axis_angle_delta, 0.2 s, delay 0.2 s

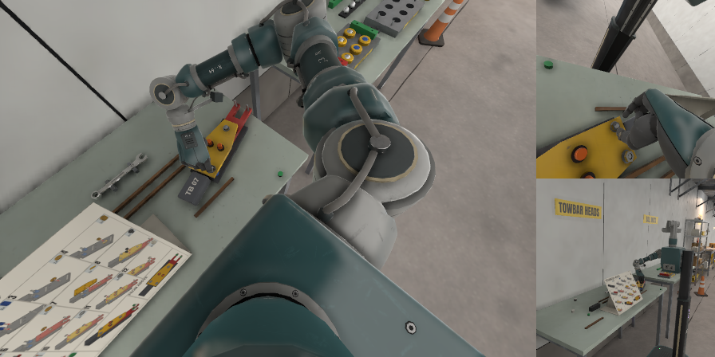R 401 -122 90, -1 -1 -100, -84 54 0, 11, tips 14 30 124, 15 68 125, 6 44 65, -10 41 58, -21 41 53. Base. Head -49 69. Camera 90 -46 639, 23 -27 -93, -76 -65 0

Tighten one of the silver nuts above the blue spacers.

position: -0.1 0.1 -0.5; rotation: 0.02 0.01 1.00 8.9; gripper: 1.7; thumb: 0.1 -0.6 0.1; index: 0.0 0.1 0.1; middle: 0.0 -0.1 0.9; ring: -0.1 0.0 0.7; little: 0.0 -0.2 0.7
base: 0.0 0.0 0.0
head: 0.1 0.0
